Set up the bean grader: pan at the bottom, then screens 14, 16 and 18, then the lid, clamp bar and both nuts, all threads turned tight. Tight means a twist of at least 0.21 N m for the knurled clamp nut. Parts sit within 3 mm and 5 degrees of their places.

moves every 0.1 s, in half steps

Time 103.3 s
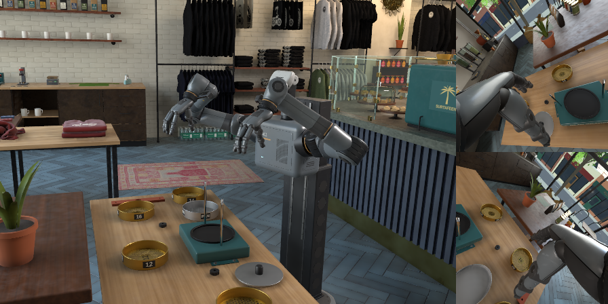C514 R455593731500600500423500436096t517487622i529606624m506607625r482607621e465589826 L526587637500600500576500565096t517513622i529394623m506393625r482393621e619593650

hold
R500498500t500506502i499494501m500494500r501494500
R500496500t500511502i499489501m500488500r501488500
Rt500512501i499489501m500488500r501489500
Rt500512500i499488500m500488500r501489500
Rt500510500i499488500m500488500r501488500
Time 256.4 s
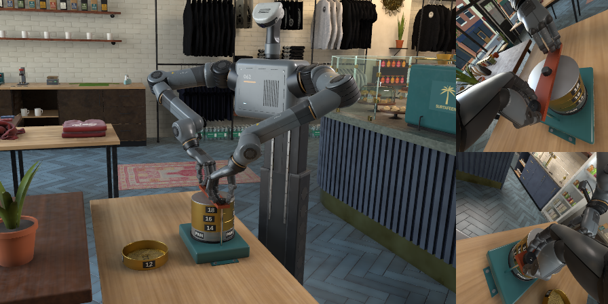C514 R485632673500600500578501438026t516525624i525567625m506567626r486562621e430546759 L501630623500600499589499455025t517475624i525433626m506433626r486439621e598539617

R503502500500578500500t505532488i499482494m500490496 L503500500501574502500t503470488i499518493m500509496
R503500500497588500500 L501498502500584500500t503472489m500510496
R502500499497598500500t505532488i498481494m500489496r500498500 L501498502499592498500t504471489i498520493m500513496r500502500
R502500499497604500500m500488496 L501498502500598500500e413518507
R500500497498606501500 L503498500500594500500m500512496
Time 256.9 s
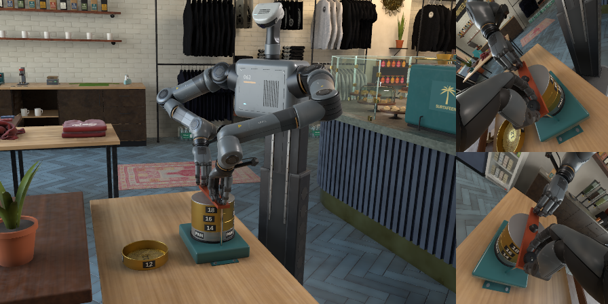C514 R486632673500600501501501400022t515527623i525565625m506567625r486560621e440568774 L502631623499600500524500403022t516473623i525435624m506433625r486440621e583548618

R500500497498606501500 L503498500499582498500
R500498497498602501500 L503498500499570498500
R500498497500588503500e572582458 L504498502499566498500e445496513
R500500497501574502500 L506498500497568500500
R500500497501572502500 L504498499497570500500e451486514
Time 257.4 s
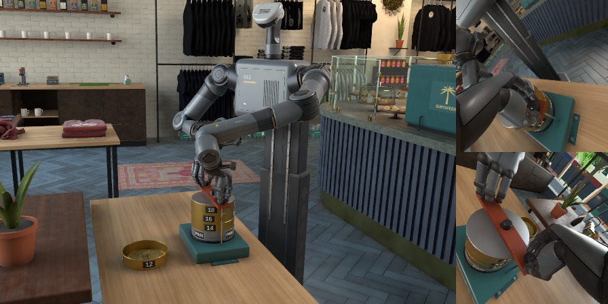C514 R486632673500600500425500434022t514527624i525565625m506566625r486560621e459593767 L502631623499600501458500409022t515473623i525435624m506433625r486440621e567549622

R502498499501564502500 L504498499499560498500
R502498499501538502500t508532487 L504498499497534497500
hold
L506498500497502500500t506469488i499517494
hold
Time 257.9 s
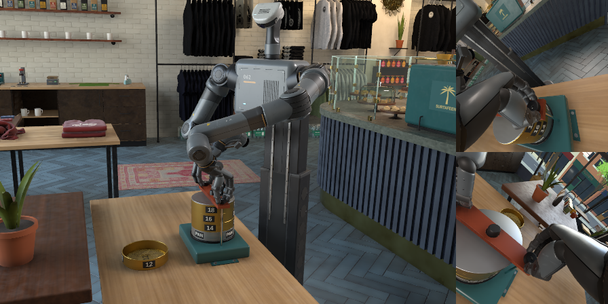C514 R486632673500600500409500459022t515527623i525565625m506567625r486560621e468599762 L502631623500600501434500424022t516474623i525436624m506434625r486440621e561548624

hold
R500498500500496500500t505521493i499488496m500492497 L507498499499496498500t503479494i499511497m500507498
R500498500500488500500t501505499i500497499m500498499 L507498499499488498500t501495499i500503499m500502499
R503498500500468500500t500499500i500501500m500501500r500501500 L506498500499466498500t500501500i500499500m500499500r500499500
R503498500501446502500i500502500m500502500r500502500e444462530 L506498500497444500500t501501500i500498500m500498500r500498500e537496484
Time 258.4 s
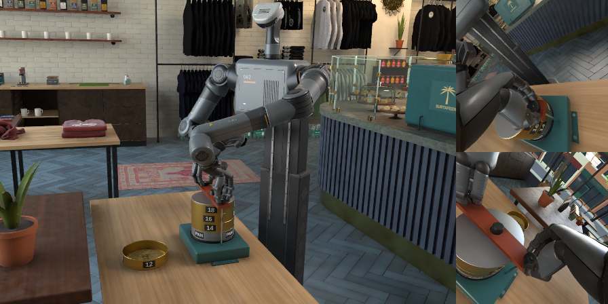C514 R486632673500600499417499445026t516525624i525567625m506568625r486560621e465597764 L502630623500600501448501415027t515477624i525435624m506433625r486440621e563549623

R501498502501422502500t500499500i500502500m500502500r500503500 L503498500497424500500t501500500i500497500m500498500r500497500
R501498502502408499500t499498500i500502500m500502500r500503500 L503498500500414500500t501500500i500497500m500497500r500497500
R500498503502400499500t500495500i501506500m500506500r499509500e418404543 L501498502500410500500t501505500i501493500m500494500r499491500e575490480
R498498504500398500500t501489500i501510500m500510500r499512500 L500500500500408500500t501510499i501490500m500491499r499488500
R498500504500398500500t501492500m500507500r499510500 L499500498500408500500t501507500r499489500
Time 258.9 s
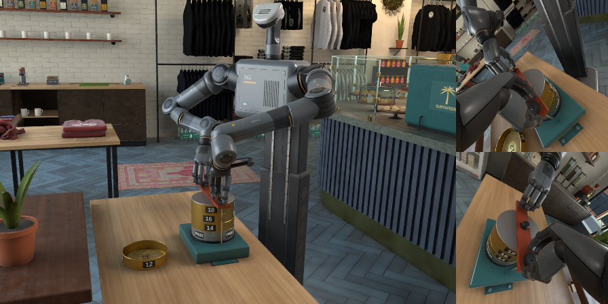C514 R486632673499600500480500402039t516519624i526573625m506575625r485570621e444576774 L502630623500600500516500401039t517482623i526427625m506426625r485431621e580547618

R498500504502400499500t501496500r499509500e437390489 L500500500500410500500m500496500r499491500e577478491
R498500501502404499500 L502500499500412500500
R497500500500408500500m500500499 L502502499498416501500t500499500
R497500500500414500500t500501500 L500500500498424501500e544462499
R494498500502422499500 L500498500498434501500
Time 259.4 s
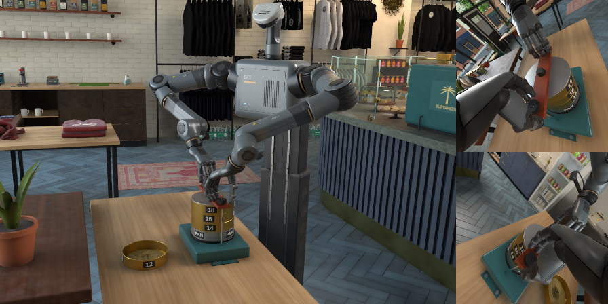C514 R486632674499600500567500426046t517515624i526578625m506578624r485578621e431550764 L502630623501600499584499445046t517485623i526423625m506422625r485422621e597539617

R494500500502428499500 L500500500501440502500
R497500500502432499500 L500502503501444502500e527492503
R502500499502440499500 L498500504501450502500
R503500500502460499500 L501500507501468502500
L501498504500486503500
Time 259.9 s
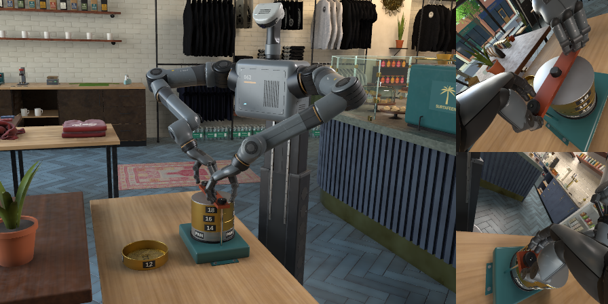C514 R485632673500600500594500466046t517516624i526578625m506578624r485578621e429542750 L502630623500600500599500484046t517485623i526423625m506422625r485422621e603538618

hold
L498500501
hold
hold
R502498499500506500500t500505500i499494500m500495500r500495500 L502502499500506500500t500495500i500505500m500505500r500505500
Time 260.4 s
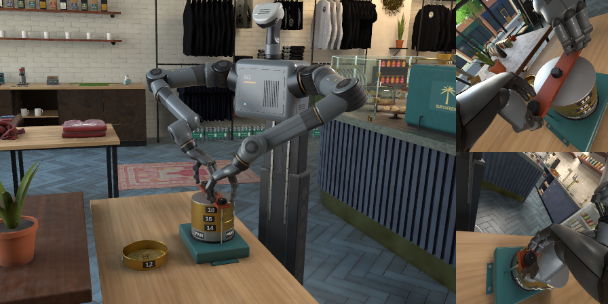C514 R485632673500600500594500466046t517516624i526578625m506578624r485578621e429542750 L501630623500600500599500484045t517484623i526423625m506422625r485422621e604539618

R503498500500514500500t500511500i499489500m500490500r501489500 L502502499500514500500t500489500i499510500m500511500r501511500
R500500503500528500500t500512500i499487500m500488500r501488500 L502500499500528500500t500488500i499511500m500512500r501512500
R498502501500542500500t500511500i499487499m500488500r501487500 L500498497499542498500t500489500i499512500m500513500r501512500e465472493
R500500500500550500500t500498500i499493499m500495500r501494500 L500498500499550498500t500490500i500500499m500500499r500506500e483514499
R501500502500560500500t502507498i499494498m500498499r500495499 L504500502500556500500t500494498i500505498m500502498
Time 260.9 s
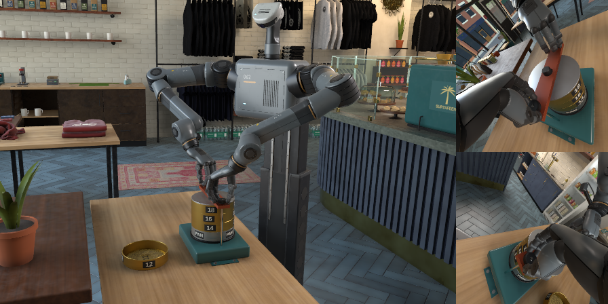C514 R486632674500600501577500436026t516524624i525565625m506567626r486562621e429541755 L502630623500600500588499452026t517474625i525432625m506431625r486437621e598536617

R502502499498566501500t503520494i499488496m500495497 L506500500500560500500t501481494i499510497m500505497
R500502500498568501500t504532489i499483494m500491496 L500500500500562500500t502473489i499518495m500512496
R499500498497570500500t504533488 L498500501502562499500t501478492i499515496m500512496
R497500497497572500500i499483494m500489496r500498500 L498500501500560500500t501483494i499511497m500510497
R496498495498572501500t505523493i499487496m500490497 L500500500500560500500t501479492i499512496e452516502
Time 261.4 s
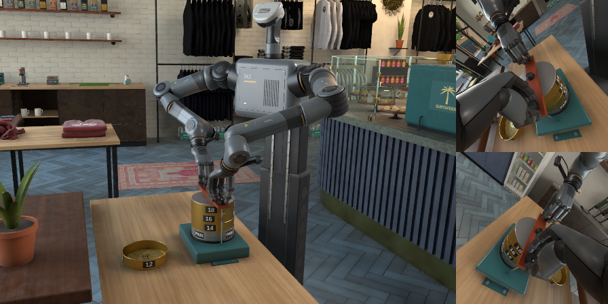C514 R487632674500600501523500403022t515528623i525563624m506568625r486560621e435558770 L502631623500600500548500413022t518472623i525434624m506432625r486437621e591545617

R496498495498570501500t506525491i499485495m500489496 L500500500500562500500t502475490i499513495m500510496
R496498495498570501500t506529489i499484494m500487495 L500498500499562498500t502473489i499514495m500511496
R495498497498570501500t506531488i499483494 L501498502499562498500e446506508
R495498497498570501500 L501498502499562498500
R496498498500570503500 L501498502499562498500t501474490
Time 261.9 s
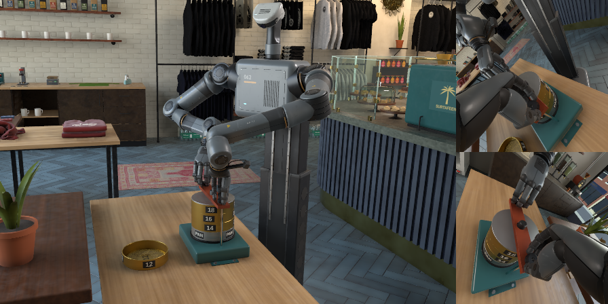C514 R487632673501600500466500406021t515527623i525562624m506568625r486559621e445578772 L503631623500600501500501400022t519471623i525435624m506432625r486437621e576548619

R494498500501570502500e549566468 L501498502499564498500e447500512
R493498501501570502500 L503498500497564500500
R493498501501570502500 L503500500497564500500
R493498504501572502500 L497498503497562500500t499471489i499511497m500515495r500503500e454490514
R493498504501564502500t510531489i499486495m500485495 L494498505497554500500
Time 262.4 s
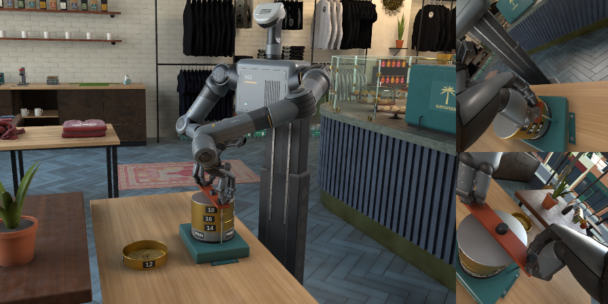C514 R487632671501600500413500450018t516530623i525559624m506570625r486559621e461595763 L504631621500600501442501419009t520464621i524446621m506432625r486439621e564548623

R492498507501538502500t510531488i499485495m500482494r500499500 L491498508499532498500t497476490i500504500m500517494r500503500
R492498512t505529489i499489496m500481494r500495498 L492498512497512500500t496479491i500502500m500518493r500506498
R493500517t499522491i499492497m500480492r501492497 Lt496481491
Rt498524489i499489495m500485495r500496498 L491498514t495480491r500506498
Rt499517494i499492497m500490497r500498499 Lt496487495i500501500m500512496r500503499
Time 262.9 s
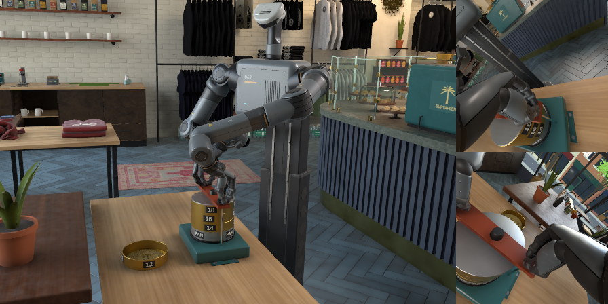C514 R487632670500600499409500459009t522536622i524553622m506568626r486559621e465598760 L504631621500600501434501425007t521463621i524447621m506432625r486441621e562547624

Rt500504499i500499500m500498500r500499500 L491496514t499497499i500501500m500503499r500501500
R493498517t500499500i500501500m500501500r500501500 Lt500501500i500499500m500499500r500499500
Ri500501500r500502500 L491496511t499501500i500498500m500498500r500498500
Rt500499499i500501499m500501499r500502500 Lt498501500i500498500m500498500r500497500
R493496514t499498499i500502499m500502499r500503500 L492494509t498502500i500497500m500498500r500497500
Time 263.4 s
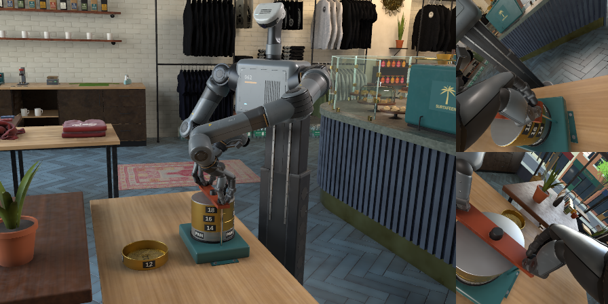C514 R487632671500600499409500460014t523533622i524557623m506572626r486561621e465598760 L504631621500600501434501425012t523466622i524444622m506430625r486438621e562547624

R493492514t498492500i501511500m500505499r499509500 L494488511t497509500i501489501m500494499r499491500
R495482512t495483501i502520501m500510499r499510500e490494495 L494478511t494518501i502479502m500490499r499484500
R498474510t494476501i503527500m500513499r499513500 L494470508t493526501i502473502m500486500r499487500
R501464502t495477501i502524501m500515500r498517500 L497462500t495526500i502478501m500484500r499485500
R506458495t498482501i502517501m500516500r498521500 L503458495t499519500i502482501m500483500r499484500e511472491
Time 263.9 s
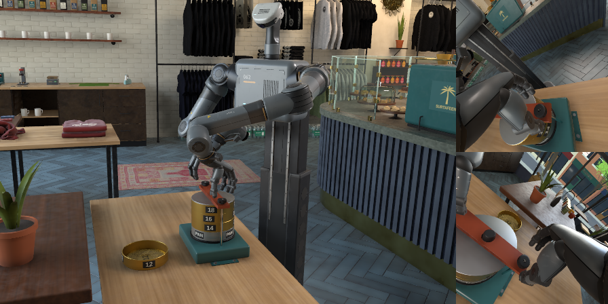C514 R485625673500600500408500460066t517506623i527588624m506589625r484581621e464597759 L502623624500600500434500425067t516496623i527413624m506412625r484418621e563544622

R508458493501498502500t500489500i501510501r498517500 L506460492500498500500r499484500e506472492
R505464496t500495500m500505499r499510500 L505466496m500496500
R500472500500498500500t500498500i500501500m500500499e516510494 L500472500
R498482504m500499500e531520505 L498482504
Re527514506 L497490503
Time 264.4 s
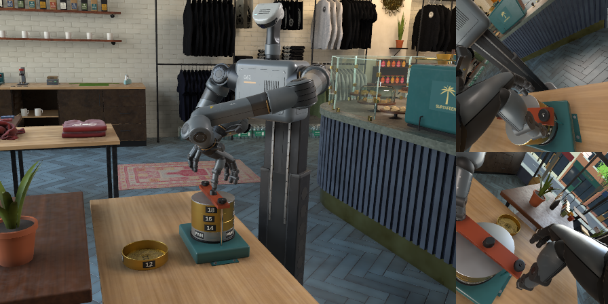C514 R486617672500600500409500459080t517498624i528595625m506596624r483595621e467599756 L503616623500600500434500424081t517502623i528405625m506405625r483405621e565539621

R500496500 Lt500499501
R500500500 L500500500
hold
R494498502 L500496497
R480486504 L504486483
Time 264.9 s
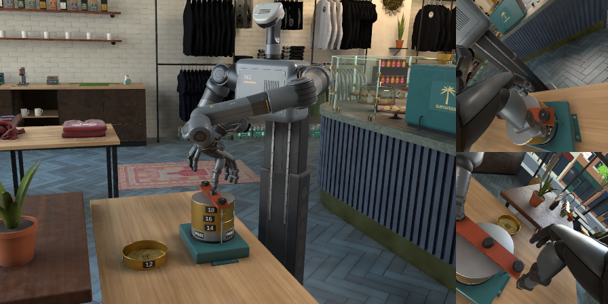C514 R485616673500600500409500459080t517498624i528594625m506595625r483595621e469600757 L503615622500600500435500424080t517501624i528405625m506405625r483405621e565539621

R465474509 L511474467
R454464511500502500500 L514466456
R448462511e492496515 L516464451
R454468508e501500513 L513468457500502500500
R468478506e502500509 L509476471
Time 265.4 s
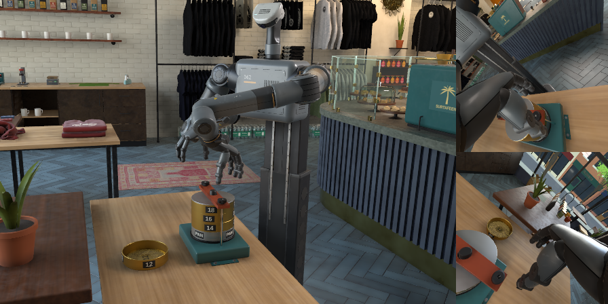C514 R473608675500600500409500459080t517498624i528594625m506595625r483595621e466598760 L507606611500600500434500425080t517501624i528405625m506405625r483405621e567535620

R486488505e501500504 L505488488
hold
L500500500
R500500500
hold
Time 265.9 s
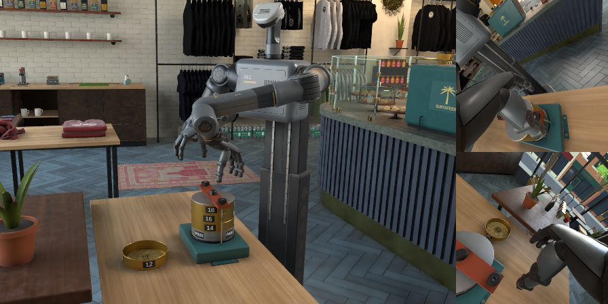C514 R472607675500600500409500459080t517498624i528594625m506595625r483595621e466598761 L507606610500600500434500425080t517501624i528405625m506405625r483405621e568535620

hold
hold
hold
hold
hold
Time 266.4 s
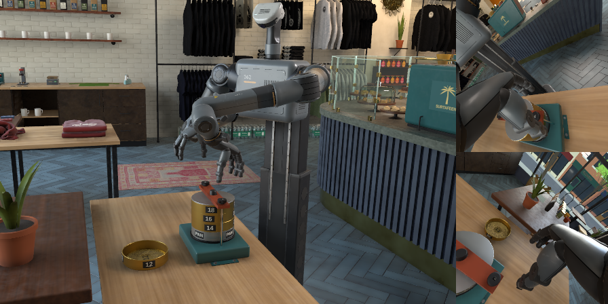C514 R472607676500600500409500460080t517498624i528594625m506595625r483595621e466598761 L507606610500600500434500425080t517501624i528405625m506405625r483405621e568535620

done
